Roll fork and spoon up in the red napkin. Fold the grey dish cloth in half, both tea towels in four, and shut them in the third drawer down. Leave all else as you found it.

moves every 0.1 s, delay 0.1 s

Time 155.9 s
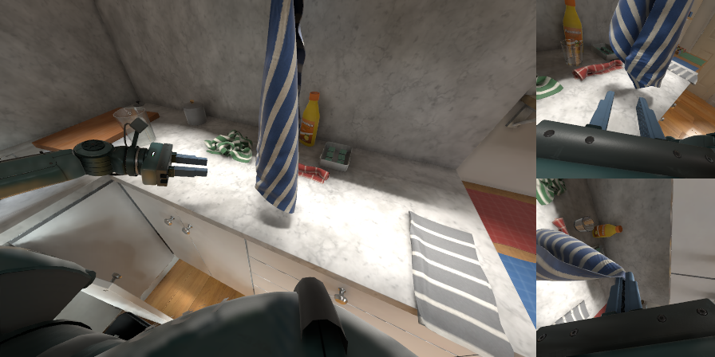C543 R511484342539555574516417554002e552478267 L462573338591531526528500404036e373541261 E512542

hold
hold
hold
hold
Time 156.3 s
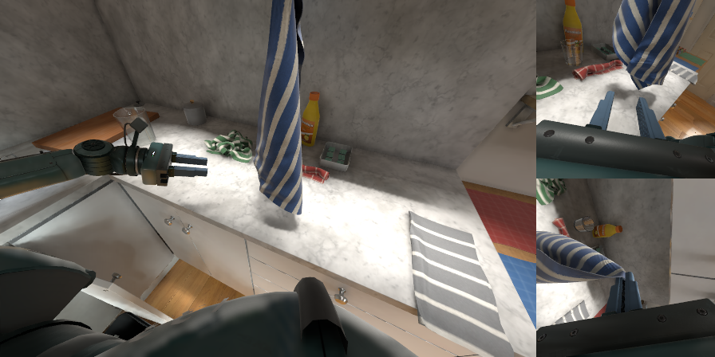C543 R511484342539555574516417554002e552478267 L462573339591531526528500404036e373541261 E512542

hold
hold
hold
hold
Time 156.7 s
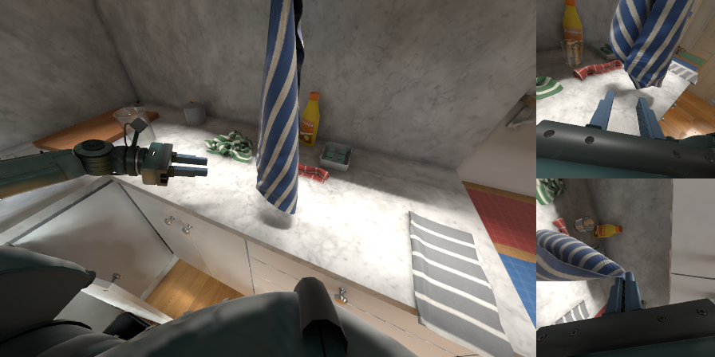C543 R511484342539555574516417554002e552478267 L463573339591531526528500404036e373541261 E512542

hold
hold
hold
hold
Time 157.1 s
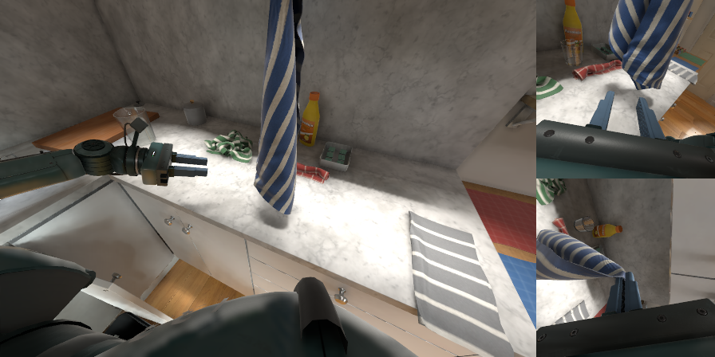C543 R511484342539555574516417554002e552478267 L463573339591531526528500404036e373541261 E512542

hold
hold
hold
hold
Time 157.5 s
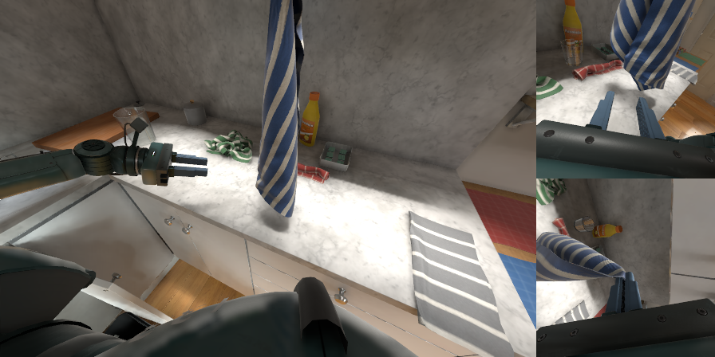C543 R511484342539555574516417554002e552478267 L463573339591531526528500404036e373541261 E512542

hold
hold
hold
hold
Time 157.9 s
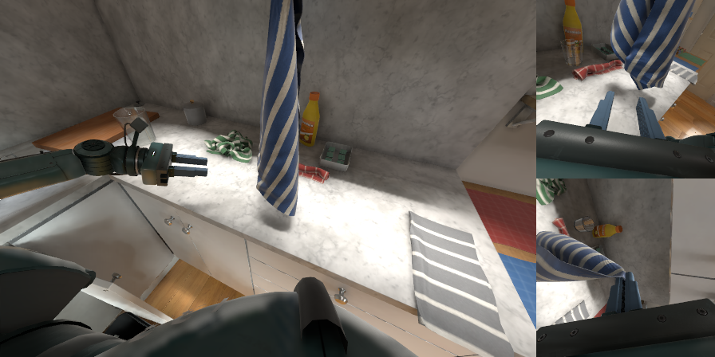C543 R511484342539555574516417554002e552478267 L463573339591531526528500404036e373541261 E512542

hold
hold
hold
hold
